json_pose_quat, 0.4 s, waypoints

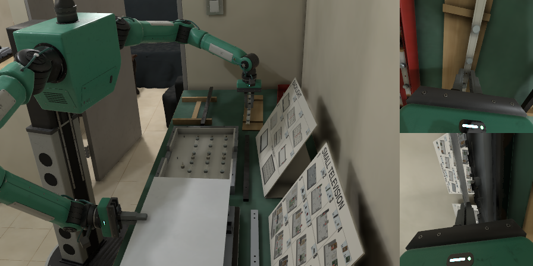R 494 -397 73, 97 25 -1, -1 0 -100, 2. L 567 540 39, 0 0 -100, -98 -21 0, 15. Base. Camera 1009 -1196 814, -33 83 -46, 94 35 -5
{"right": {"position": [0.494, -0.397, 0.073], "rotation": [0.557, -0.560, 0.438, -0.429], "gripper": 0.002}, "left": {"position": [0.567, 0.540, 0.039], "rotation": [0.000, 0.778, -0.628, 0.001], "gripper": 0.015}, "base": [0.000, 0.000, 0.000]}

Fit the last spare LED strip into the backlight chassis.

{"right": {"position": [0.495, -0.397, 0.074], "rotation": [0.560, -0.558, 0.436, -0.431], "gripper": 0.000}, "left": {"position": [0.566, 0.536, 0.067], "rotation": [0.000, 0.778, -0.628, 0.002], "gripper": 0.000}}
